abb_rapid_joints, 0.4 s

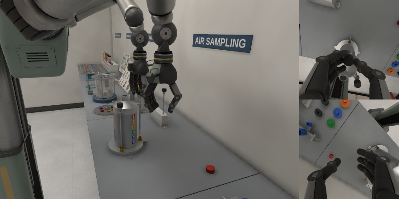R joints 120 55 -120 131 -76 9 28, 411 -262 296, 1 0 -100, -70 71 -1, 42, tips 0 -31 145, 23 29 147, 0 29 147, -23 28 146. L joints 118 6 -117 114 -59 16 -65, 417 -4 276, 1 2 -100, 17 -99 -2, 22, tips 0 19 145, 23 -12 145, 0 -20 147, -23 -14 145. Torso joints 855. Base. Camera 152 -817 527, 34 88 -32, 93 -36 2
T_ROB_R: MoveAbsJ [120.3,54.6,-119.6,130.9,-75.7,9.4,28.4], vmax, fine, tool0;
T_ROB_R: g_MoveTo 41.9;
T_ROB_R: Set_thumb [0.0,-30.7,144.9];
T_ROB_R: Set_index [23.0,28.5,146.8];
T_ROB_R: Set_middle [0.0,28.9,146.7];
T_ROB_R: Set_ring [-23.0,28.4,146.4];
T_ROB_L: MoveAbsJ [117.7,6.1,-116.7,113.8,-59.2,16.1,-64.9], vmax, fine, tool0;
T_ROB_L: g_MoveTo 21.6;
T_ROB_L: Set_thumb [0.0,18.9,144.6];
T_ROB_L: Set_index [23.0,-11.8,145.3];
T_ROB_L: Set_middle [0.0,-20.4,147.5];
T_ROB_L: Set_ring [-23.0,-13.5,145.2];
Set_torso [855.4];
Set_base [0.0,0.0,0.0];

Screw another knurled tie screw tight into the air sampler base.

T_ROB_R: MoveAbsJ [120.3,54.6,-119.6,130.8,-75.7,9.5,28.3], vmax, fine, tool0;
T_ROB_R: g_MoveTo 42.3;
T_ROB_R: Set_thumb [0.0,-30.9,144.9];
T_ROB_R: Set_index [23.0,28.9,146.9];
T_ROB_R: Set_middle [0.0,28.7,147.1];
T_ROB_R: Set_ring [-23.0,28.6,146.4];
T_ROB_L: MoveAbsJ [117.5,6.1,-116.8,113.9,-59.2,15.8,-64.9], vmax, fine, tool0;
T_ROB_L: g_MoveTo 6.0;
T_ROB_L: Set_thumb [0.0,13.4,142.6];
T_ROB_L: Set_index [23.0,-12.0,145.3];
T_ROB_L: Set_middle [0.0,-10.0,144.6];
T_ROB_L: Set_ring [-23.0,-13.1,145.3];
Set_base [0.1,-0.1,0.0];
